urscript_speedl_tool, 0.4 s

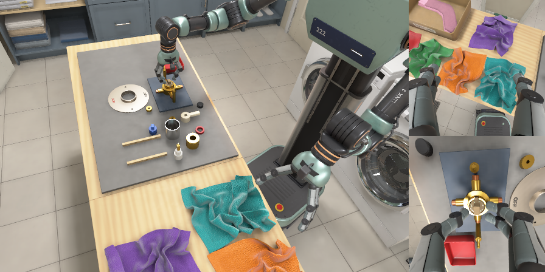R -92 835 981, 0 100 0, -93 0 -35, 28, tips 0 -22 145, 12 23 146, -12 22 146. L 240 654 326, -45 82 -36, -62 0 79, 126, tips 0 75 145, 12 -74 147, -12 -74 147. Base. Camera 933, 6 78 62, 100 -7 0

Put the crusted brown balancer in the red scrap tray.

speedl(in_tool([0.001, 0.000, 0.024, 0.00, 0.00, 0.00]), a=5) # right
rq_move(226) # right
set_thumb([0.000, 0.014, 0.000]) # right
set_index([0.000, -0.011, 0.000]) # right
set_middle([0.000, -0.012, 0.000]) # right
speedl(in_tool([0.000, 0.000, 0.000, 0.00, 0.00, 0.00]), a=5) # left
rq_move(0) # left
set_thumb([0.000, 0.000, 0.000]) # left
set_index([0.000, 0.000, 0.000]) # left
set_middle([0.000, 0.000, 0.000]) # left
set_base([0.000, 0.000, 0.000])
